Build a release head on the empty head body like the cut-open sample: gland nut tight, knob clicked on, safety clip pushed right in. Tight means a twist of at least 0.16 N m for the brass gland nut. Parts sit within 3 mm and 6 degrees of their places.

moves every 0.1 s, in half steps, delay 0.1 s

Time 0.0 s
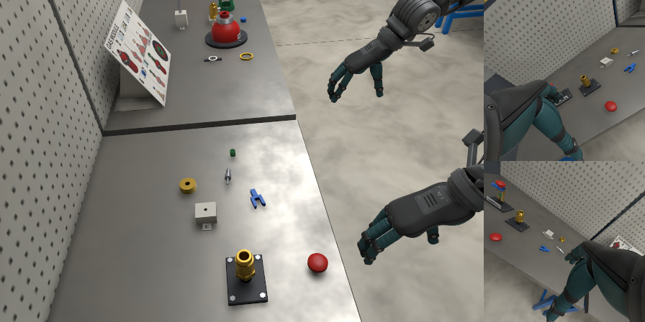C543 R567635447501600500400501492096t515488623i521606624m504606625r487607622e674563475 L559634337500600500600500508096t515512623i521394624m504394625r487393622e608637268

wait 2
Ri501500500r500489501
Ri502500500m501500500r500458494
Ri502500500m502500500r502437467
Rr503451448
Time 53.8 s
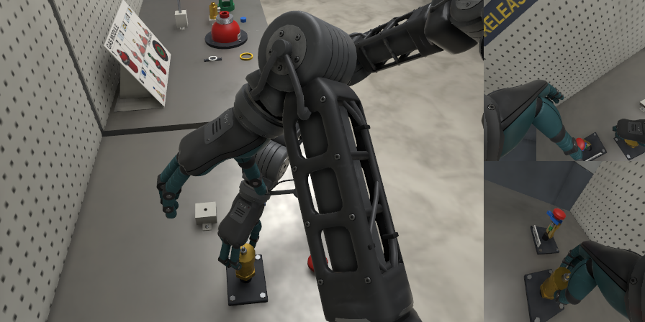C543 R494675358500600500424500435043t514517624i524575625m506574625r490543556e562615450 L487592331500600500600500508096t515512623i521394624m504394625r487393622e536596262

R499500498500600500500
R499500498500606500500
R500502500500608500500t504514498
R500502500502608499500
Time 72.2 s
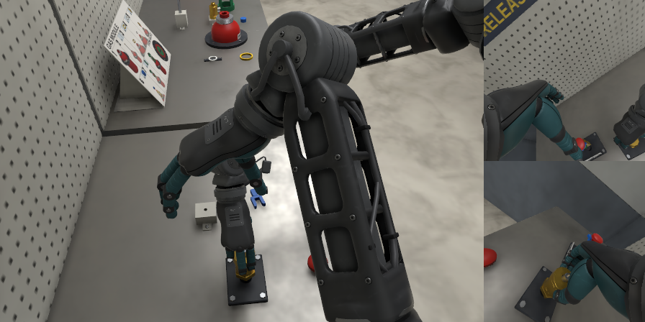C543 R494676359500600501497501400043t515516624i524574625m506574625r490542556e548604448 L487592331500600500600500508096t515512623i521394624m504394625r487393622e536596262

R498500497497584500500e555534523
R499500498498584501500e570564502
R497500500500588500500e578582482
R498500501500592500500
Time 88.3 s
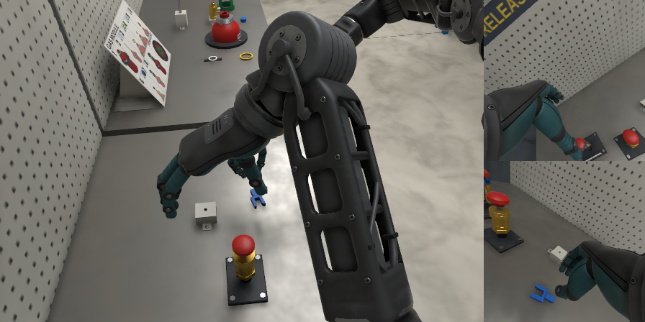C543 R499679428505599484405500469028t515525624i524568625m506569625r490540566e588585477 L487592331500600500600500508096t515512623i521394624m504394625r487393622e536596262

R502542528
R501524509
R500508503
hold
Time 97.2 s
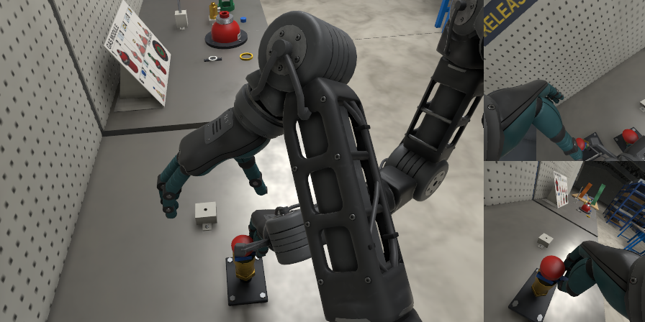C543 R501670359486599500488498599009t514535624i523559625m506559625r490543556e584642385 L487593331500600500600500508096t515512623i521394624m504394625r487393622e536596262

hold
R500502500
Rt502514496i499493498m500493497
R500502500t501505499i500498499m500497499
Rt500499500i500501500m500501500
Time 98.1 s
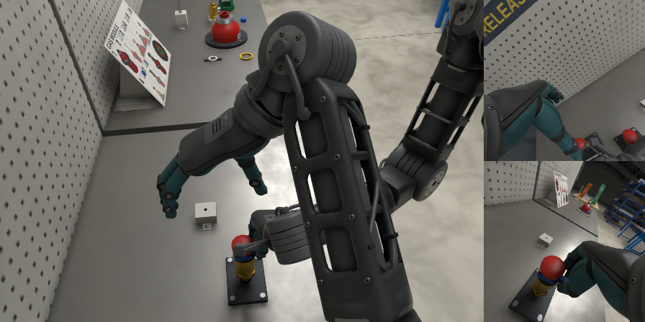C543 R501671359486599500488498599018t514531624i523563625m506564625r490543556e584642385 L487592331500600500600500508096t515512623i521394624m504394625r487393622e536596262

Rt501496500r500498507
Rr500499505
Rr500500504
hold
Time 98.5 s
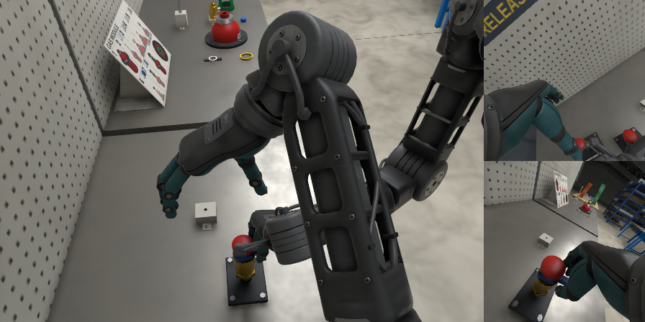C543 R501671359486599500488498599028t515525624i523568625m506568625r490540564e584642385 L487592331500600500600500508096t515512623i521394624m504394625r487393622e536596262

hold
Rt500505500i501497501m500496501
hold
Rt500505500i500496500m500496500
Rt500504500i500494500m500494500
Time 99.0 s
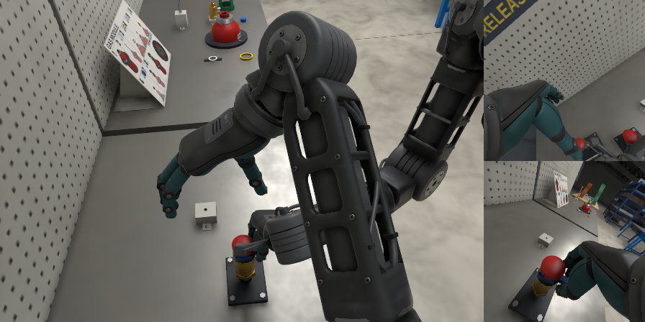C543 R501671359486599500488498599021t515529624i524566626m506565626r490540566e584642385 L487592331500600500600500508096t515512623i521394624m504394625r487393622e536596262

Rt500504500i500494500
Rt500504500i500494500m500495500
Rt500504500i500493500m500494500
Rt500499500i500495500m500499500
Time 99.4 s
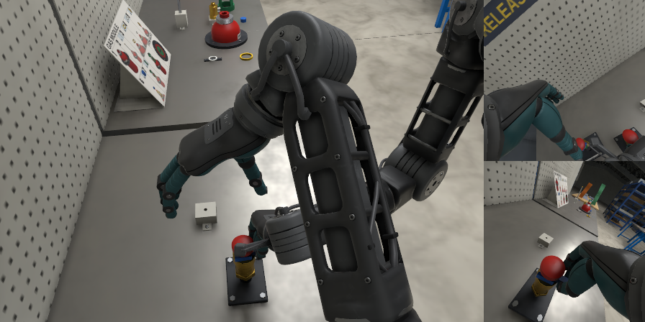C543 R501671359486599500488498599012t515533625i524560626m506560626r490540566e584642385 L487592331500600500600500508096t515512623i521394624m504394625r487393622e536596262

Rt501508498i499496498m500497498r500500499
Rt502516494i498493496m500494496r500500497
R499502498500502500500t502522492i498491496m500491496
R498500497500508500500m500491496r500500497e504496478
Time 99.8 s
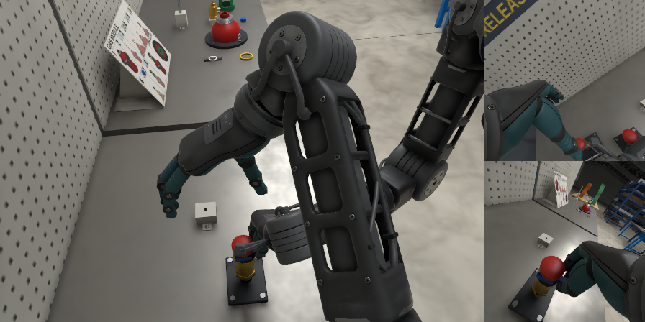C543 R501671359486599500488498599009t515534624i524558625m506558625r490540564e584642385 L487592331500600500600500508096t515512623i521394624m504394625r487393622e536596262

R499500496500510500500t501513496i499493498m500494497r500500497e505494472
R502500496e506496484
Rt500506498i499496499m499497499r500500499
Rt499500500i500499500m500500501r500500502
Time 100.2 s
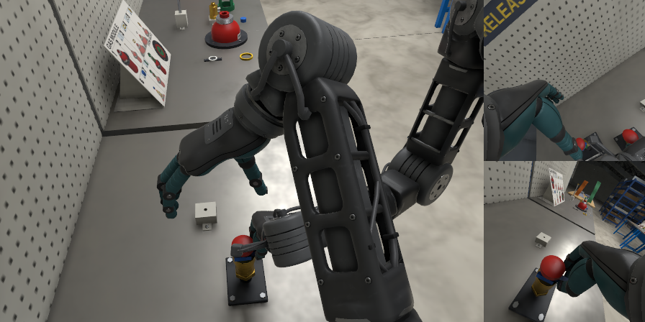C543 R501671359486599501493498600009t515534624i524558626m507559625r490540561e585641382 L487592331500600500600500508096t515512623i521394624m504394625r487393622e536596262

Rt500498500i500502500m500502500
Rt500497500i500504500m500504500
Rt500492499i500510499m500509499r500500501
Rt500493500i500510499r500500502
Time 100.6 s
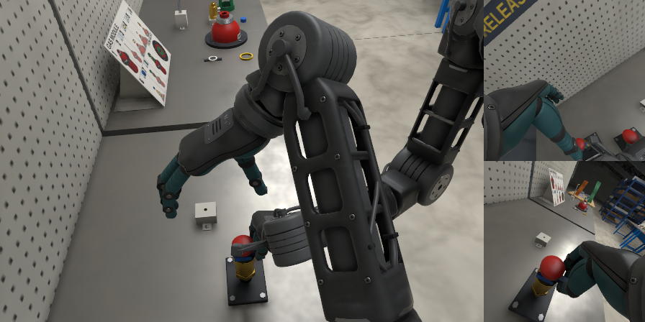C543 R501671358486599501493498600016t515531624i524562626m507562626r490540563e585641382 L487592331500600500600500508096t515512623i521394624m504394625r487393622e536596262

Ri500506500r500500503
Ri500501500m500501500
hold
hold
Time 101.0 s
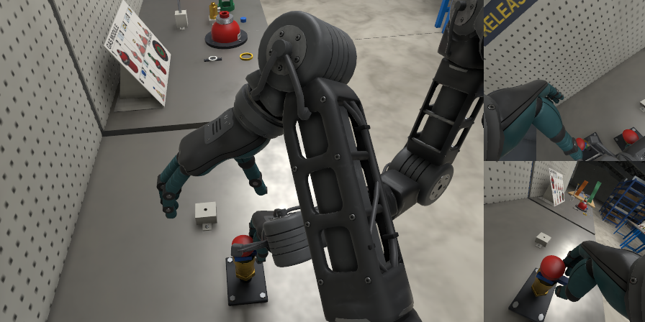C543 R501671358486599501493498600029t515525624i524569625m507568625r490540566e585641382 L487592331500600500600500508096t515512623i521394624m504394625r487393622e536596262

R508496501
R511496502
hold
hold
hold
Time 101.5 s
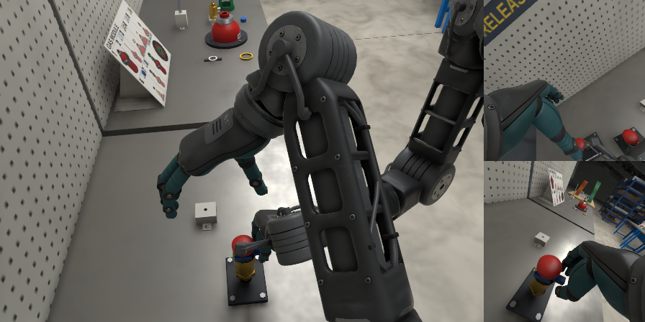C543 R503670359486599501493498600029t515525624i524569625m507568625r490540566e586642382 L487592331500600500600500508096t515512623i521394624m504394625r487393622e536596262

R504488502500496500500e511502495
R510474508500490500500e519504499
R515460518500482500500e522506514
R515450531500478500500e524508527
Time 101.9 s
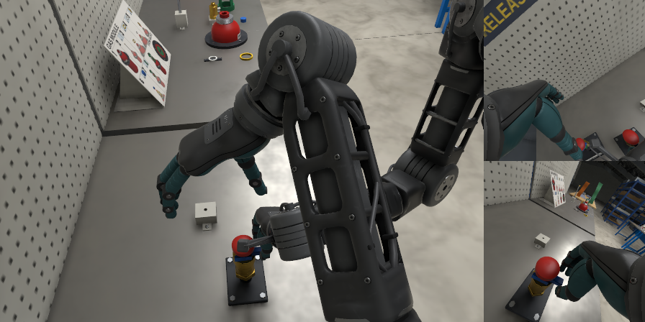C543 R504666360486599500487498599029t515525624i524569625m507568625r490540566e589642383 L487592331500600500600500508096t515512623i521394624m504394625r487393622e536596262

R517440545500474500500e524510537
R518434553500472500500e522510546
R517434552500472500500e516506540
R512436541500474500500e509504530
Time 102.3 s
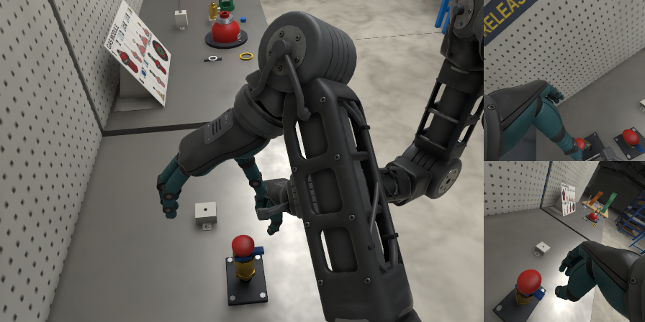C543 R508653370486599497468498595029t515525624i524569625m507568625r490540566e594644391 L487592331500600500600500508096t515512623i521394624m504394625r487393622e536596262

R506448525500478500500e503502515
R502460513502484499500e498500504
R501478504e499500498
R500492500500498500500
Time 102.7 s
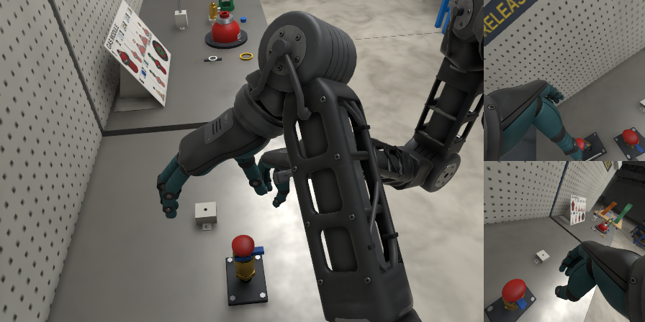C543 R509643374487599495455498589029t515525624i524569625m507568625r490540566e594644393 L487592331500600500600500508096t515512623i521394624m504394625r487393622e536596262

R500500500
hold
hold
hold
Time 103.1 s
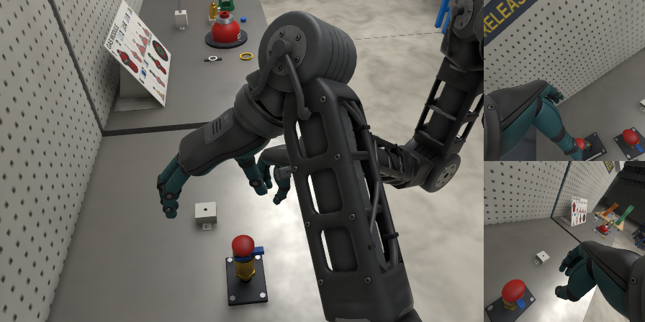C543 R509643374487599495454499589029t515525624i524569625m507568625r490540566e594644393 L487592331500600500600500508096t515512623i521394624m504394625r487393622e536596262

hold
hold
hold
hold
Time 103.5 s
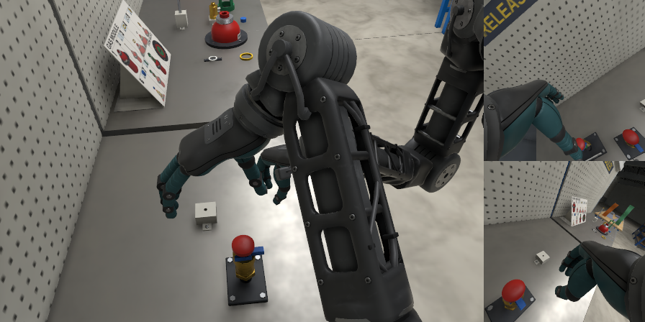C543 R509643374487599495455499589029t515525624i524569625m507568625r490540566e594644393 L487592331500600500600500508096t515512623i521394624m504394625r487393622e536596262

done
